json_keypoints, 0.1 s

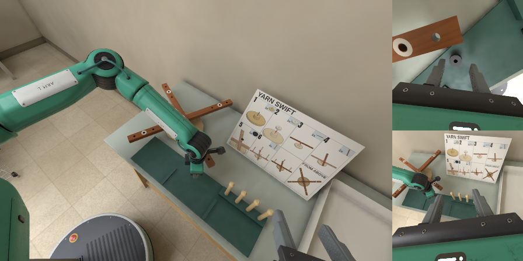R 637 -229 492, 54 54 -64, 71 -70 0, 56. L 639 78 54, 0 0 -100, -45 -89 0, 48. Base. Camera 477 -186 779, 29 50 -82, 89 -45 4
{"right": {"points": [572.2, -294.4, 568.5, 610.6, -202.5, 491.6, 664.2, -255.7, 491.9]}, "left": {"points": [639.1, 77.6, 174.5, 623.3, 47.8, 54.4, 653.8, 108.1, 54.5]}, "base": [0.0, 0.0, 0.000]}

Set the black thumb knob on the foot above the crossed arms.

{"right": {"points": [572.3, -294.3, 568.5, 610.7, -202.5, 491.6, 664.3, -255.7, 491.9]}, "left": {"points": [639.2, 78.9, 166.6, 624.8, 48.4, 46.5, 652.2, 110.2, 46.6]}, "base": [0.0, -0.1, 0.000]}
